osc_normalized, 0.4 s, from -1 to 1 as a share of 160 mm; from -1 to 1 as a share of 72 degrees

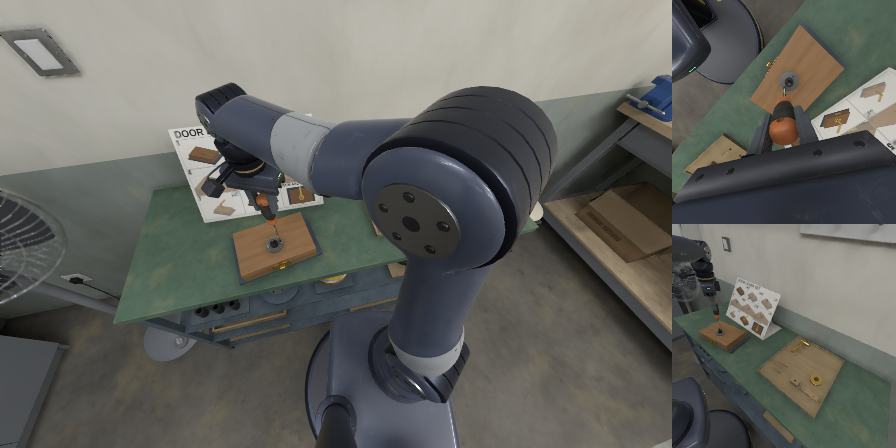R 338 342 1033, 1 0 -100, 16 99 0, 31. Camera 12 158 1442, 57 3 -82, 6 -100 0

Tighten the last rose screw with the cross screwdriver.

[-0.001, 0.008, -0.001, 0.000, 0.002, -0.690, 0.61]
